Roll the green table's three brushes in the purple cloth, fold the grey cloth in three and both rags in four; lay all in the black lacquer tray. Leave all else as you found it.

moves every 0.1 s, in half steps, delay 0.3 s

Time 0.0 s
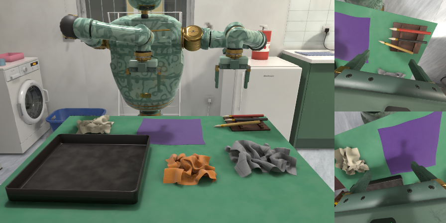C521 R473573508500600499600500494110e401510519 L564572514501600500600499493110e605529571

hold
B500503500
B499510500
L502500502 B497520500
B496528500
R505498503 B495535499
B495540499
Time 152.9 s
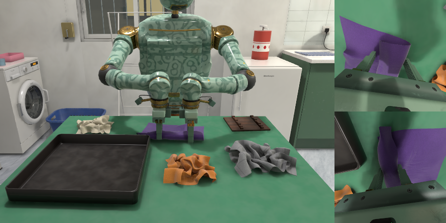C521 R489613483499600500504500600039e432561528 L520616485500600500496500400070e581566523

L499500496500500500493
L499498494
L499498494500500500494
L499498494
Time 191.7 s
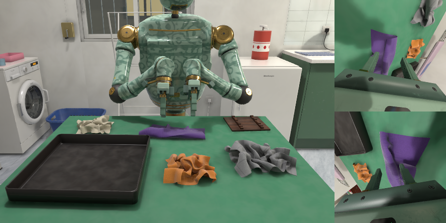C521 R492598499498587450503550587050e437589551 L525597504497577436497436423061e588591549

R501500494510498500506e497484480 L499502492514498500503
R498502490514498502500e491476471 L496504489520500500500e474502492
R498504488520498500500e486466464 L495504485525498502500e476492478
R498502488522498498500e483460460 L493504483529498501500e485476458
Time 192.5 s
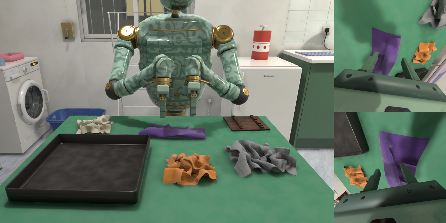C521 R492599496499594466501534594061e434582542 L523599500498590456498456410069e582589544

R498502486524498500503e499460472 L495504483533498500504e503450457
R498502488522498498500e502468479 L495502483529498501500e500456465
R498502490518498499503e505474483 L496502487525498502500e497462472
R499500492516498499500e506480487 L496500489521498502500e496470478
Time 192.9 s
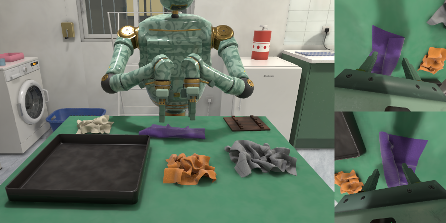C521 R491600492499599485499515599067e432572535 L522600495500598480500480402073e583577532

R499500494512498500500 L496500490514498502500e495480485
R499500496 L499500496508500501500
L500500500502500500503
hold
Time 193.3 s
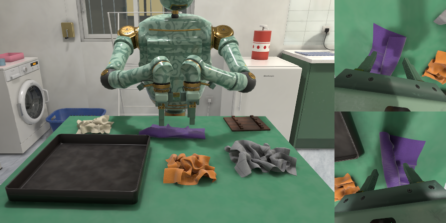C521 R491600490500600499498501600070e433566530 L521601492500600498502498400073e582569525

R500498502
hold
hold
R500512500500502500496 L499512496500502500497e500502502
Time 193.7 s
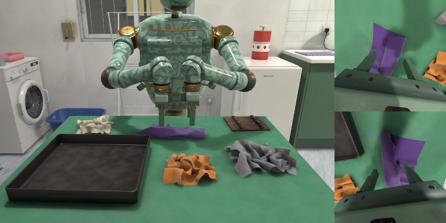C521 R491600490500600500497500600070e434565530 L521601491500600500502500400076e581567524

R498524500500504500500 L500526490500504500500e499506504
R498532500500506500496 L500534490500506500496e495516509
R498534500500504500496 L499534492500504500497
R498532500 L499532496500502500500
R500528500 L500528498
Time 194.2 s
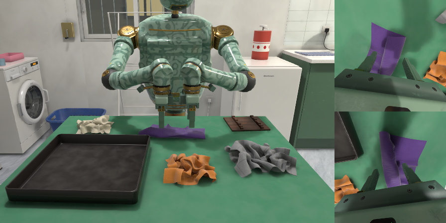C521 R491603489500600500499500600066e434567531 L521604490500600500501500400073e581568524

R500528502 L500528500498500500500
R500526502 L500526502
R500520502 L500520502
R500512502 L500512500
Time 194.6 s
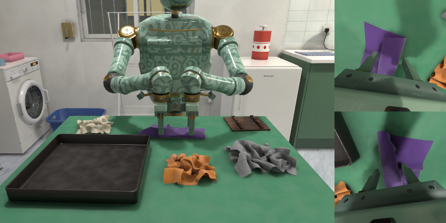C521 R490610489500600500501500600062e436572534 L521611489500600501499501400070e579572527

L500506502
hold
hold
R500500500500500500496 L500498500500500500496
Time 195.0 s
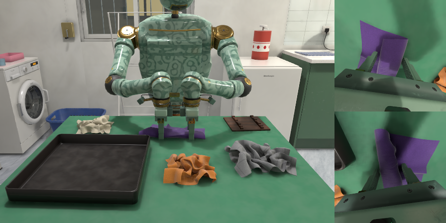C521 R490615489500600500501500600062e436574535 L521616489500600500499500400070e579575529

hold
R500498502500500500497 L498500502500500500496
L498500502
R500500502500500500496 L500498502500500500496
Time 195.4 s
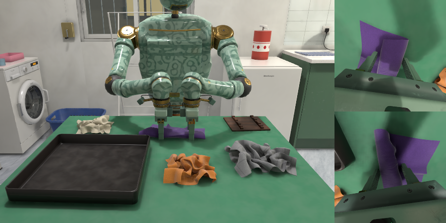C521 R490615489500600500501500600058e436574536 L521616489500600500499500400066e579576529

hold
L500500502500500500496
R500498502500500500496
L500498502500500500496
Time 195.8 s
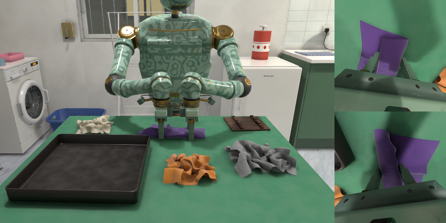C521 R490615489500600500501500600051e436574536 L521616489500600500499500400058e579576529

R498498502500500500497 L500498502
L500500502500500500496
R500500500
hold
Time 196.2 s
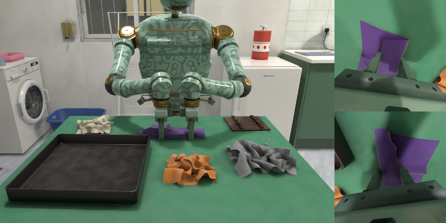C521 R490615490500600500501500600047e436574536 L521616489500600500499500400050e579576529

hold
hold
R500498502500500500503
hold
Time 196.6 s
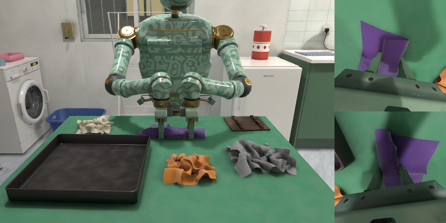C521 R490615489500600500501500600044e436574536 L521616489500600500499500400046e579576529

hold
R500500500500500500497
hold
hold
hold
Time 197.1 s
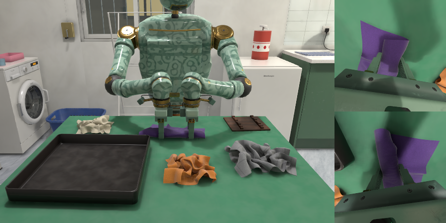C521 R490615490500600500501500600047e436574536 L521616489500600500499500400046e579576529

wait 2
R500498502498500500503
hold
R498500500500500500497
hold
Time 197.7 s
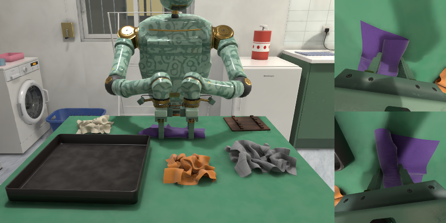C521 R490615490500600500501500600045e436574536 L521616489500600500499500400046e579576529

R500498502500500500490
hold
R500498500500500500510
hold
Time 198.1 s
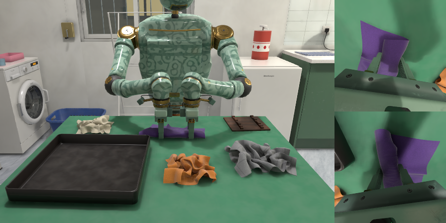C521 R490615490500600500501500600036e436574536 L521616489500600500499500400046e579576529

hold
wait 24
R500500502500500500496 L500498500500500500496
hold
hold
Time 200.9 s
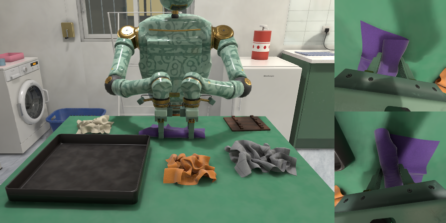C521 R490615489500600500501500600046e436574536 L521616489500600500499500400046e579576529

R500498500500500500496 L500500502500500500496
hold
R500498500500500500496 L500498502500500500496
hold
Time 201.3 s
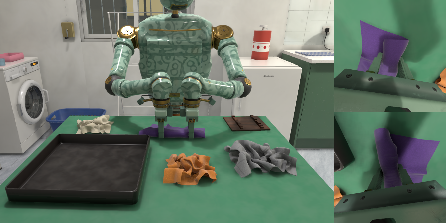C521 R490615490500600500501500600038e436574536 L521616489500600500499500400038e579576529

R500500502
L500500500
hold
hold
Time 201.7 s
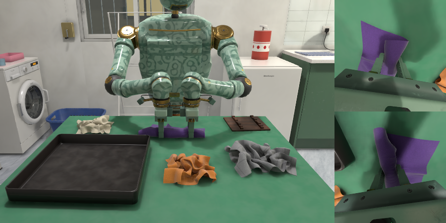C521 R490615489500600500501500600034e436574536 L521616490500600500499500400035e579575529

hold
hold
hold
hold
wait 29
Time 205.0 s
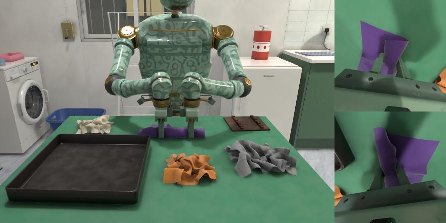C521 R490615490500600500501500600034e436574536 L521616489500600500499500400035e579576529

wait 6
R500498500500500500496 L500498500498500500496
hold
R500500502500500500496 L500500502500500500496
R500500502
R500500502500500500496 L500500502500500500496
hold
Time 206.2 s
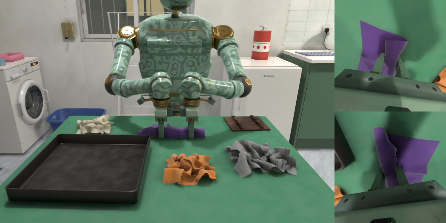C521 R490615489500600500501500600029e436574535 L521616489500600500499500400030e579576529

R500500502500500500496 L500500500500500500496
hold
hold
hold
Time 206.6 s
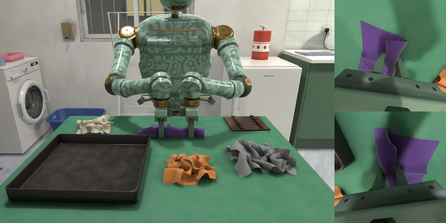C521 R490615489500600500501500600028e436574536 L521616489500600500499500400029e579576529

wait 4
Le503494495
Le517472483
Le526452473
Le525446471
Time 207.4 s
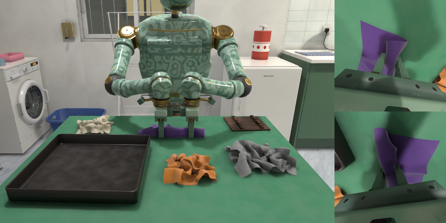C521 R490615489500600500501500600028e436574536 L521616489500600500498500400029e579576529

Le521442470
Le518440473
Le512440474
Le506446479
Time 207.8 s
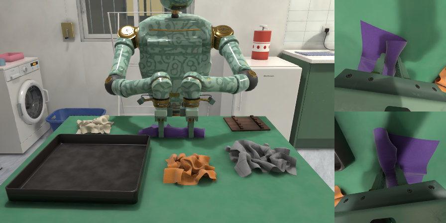C521 R490615489500600500501500600028e436574536 L521616490500600500499500400029e584567524

hold
hold
hold
hold
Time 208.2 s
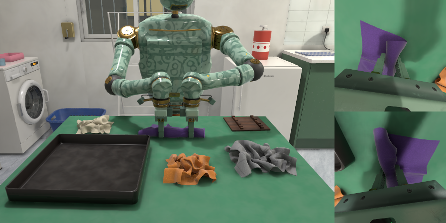C521 R490615489500600500501500600028e436574536 L521616490500600500498500400029e586554518

Re490486492
Re476464478
Re471450473 L500500500
Re473444472 L500500500500500500506
Re477444474
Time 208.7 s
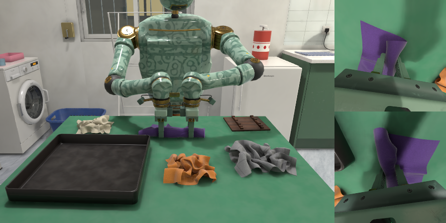C521 R490615489499600500501500600028e435573535 L521616490500600500498500400029e587553518

R498500502e483442474
Re488440478
R498500500502500500500e493452483 L500500500500500498506
Re496474490
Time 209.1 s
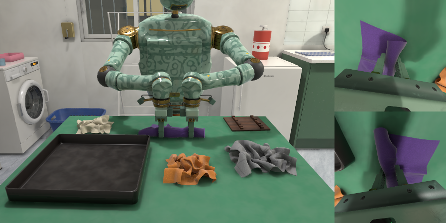C521 R490615489499600499501501600028e430561529 L521616490500600500498500400028e587553518

L502500500500498500506
R498500502500500500506
L500500502498500500506
L500500502498500500506
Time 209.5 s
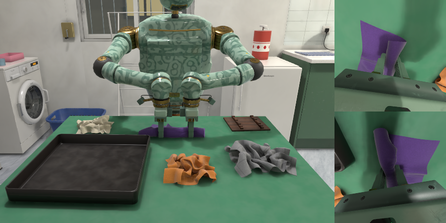C521 R490615489500600500501500600028e428551525 L521616489500600500498500400026e586553518

L500500502500500500500
L500502500502500500506
hold
L500500502500500498500
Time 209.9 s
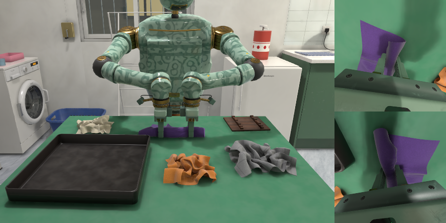C521 R490615490500600500502500600027e428551525 L521616489499600500499500400024e587553518

R500500500500498502506
R498496500498498500500 L500498500498500500500
R498492502494500501500 L500492500494500501500
R500486502492500499500 L500488502490500500506
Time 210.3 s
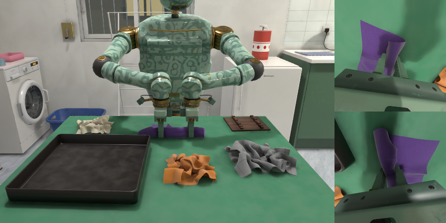C521 R490615490500600500502500600027e428551525 L521616489500600500499500400024e586553518

R500482502490498500506 L502484502488500500506
R500480502486498500506 L502482502488500500506
R500480502484500501506 L500482500486500500506
R500482500484500501506 L498482502484500499506
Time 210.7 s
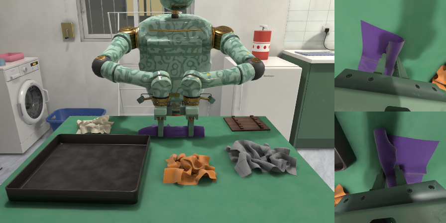C521 R490614490500600496502504600026e426551525 L521614490500600496499496400022e588553518

R500486500484500501506 L500482502482500499506
R500486502480500500506 L500484500478500500506
R500484502476500500506 L500484500476500500500
R500484502474500501506 L500484500474500501500
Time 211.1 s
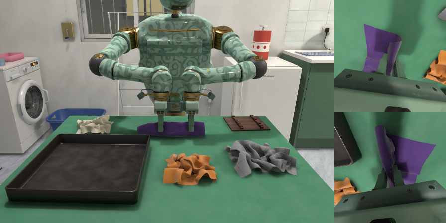C521 R490610490500599485501515599018e424549525 L521611490500599485499485401017e590551518

R501486504472500501500 L500486500472500501500
R499488504470500501500 L500488502469500499500
R500488502470500501506 L500486502469500499500
R500488502470500501500 L500486500470502501506
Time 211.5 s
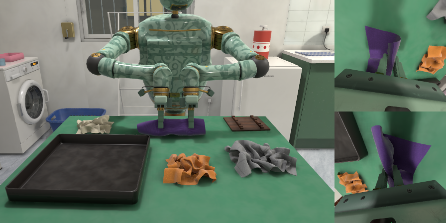C521 R490606490499595467502533595016e421548526 L521607490500595467498467405017e592550519

R500488502468500502500 L500488500468502502500
R500488502468500502500 L500488502467500500500e498508502
R501488504470500501500 L500488502469500499500
R500488502470500501500 L498488500470500501500
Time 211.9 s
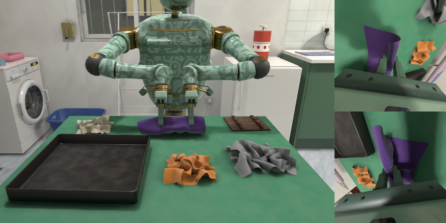C521 R490604490499585447502553585016e419549527 L521604490499585447498447415017e593552520

R500490502470500501500 L500490500470500501500
R500490502468500502500 L500488500468500502500
R500490502466500502500 L500488502466502502500
R500490502466500502500 L500490502466502502500
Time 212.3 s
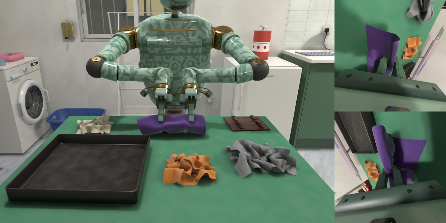C521 R490601490498570428502572570015e420553528 L521602490498570428498428430016e593555521

R500490502466500502500 L500490500464500502506
R500492500466500502500 L500490500466500502500
R500492500468500502500 L498490500467500500500e490516504
R500492502472500501500 L498490500470502501500
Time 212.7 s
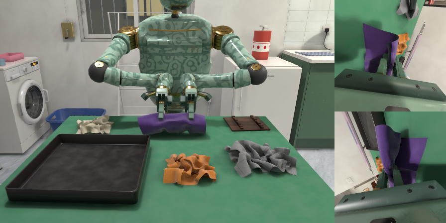C521 R490599491497550413502587550015e421558530 L521600490497550413498413450016e592560523

R501492504474500503500 L500492500474502501500
R502494502476500502500e513512502 L500494502478500502500
R502496502482500501500 L500496502482500501500
R500496500490500500500 L498496500488500500500
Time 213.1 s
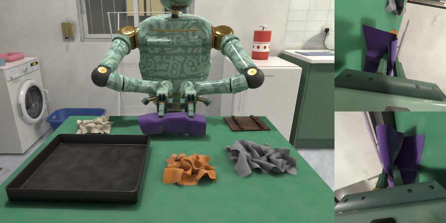C521 R490597491496528404502596528015e423564532 L521598490496527404499404473016e590564525

R500498502496500501500
hold
L500498502
hold
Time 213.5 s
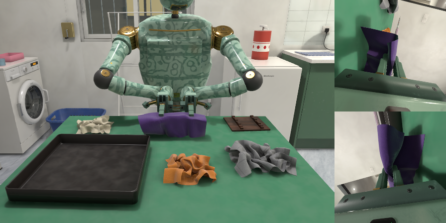C521 R490596491496515401501599515015e425566533 L521597490496514401499401486016e589567526

hold
hold
hold
hold
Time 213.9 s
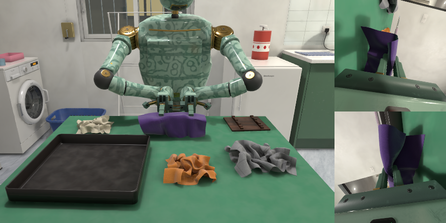C521 R490596491496514401501599514015e425566533 L521597490496514401499401486016e589567526

hold
L500498500500502500510
L500498500500502500508
L500500502500500500523
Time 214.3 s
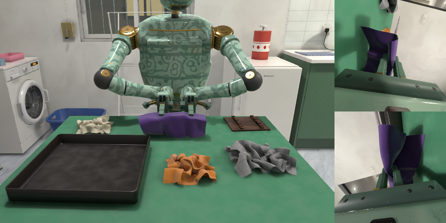C521 R490596491496514401501599514015e425566533 L521597490496514401499401486016e589567526

hold
L501500504500500500526
L499498506504500499500
L500498510510500500507
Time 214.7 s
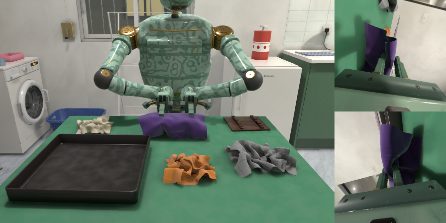C521 R490596491496514401501599514015e425566533 L521597490495514401499401486031e589567526

L498498513518500501500
L498498514528498499508e506492497
L498498514534498498500
L498498513534500498500
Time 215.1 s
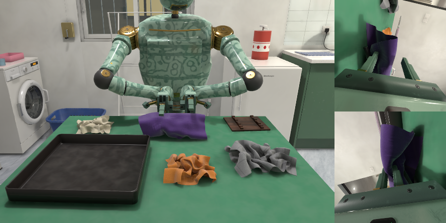C521 R490596491496514401501599514015e425566533 L521597491495517402499402483064e590567526

L500496510534500498500
L499494508532500498500
L499494504532500498500e504478489
L501494504532500498500
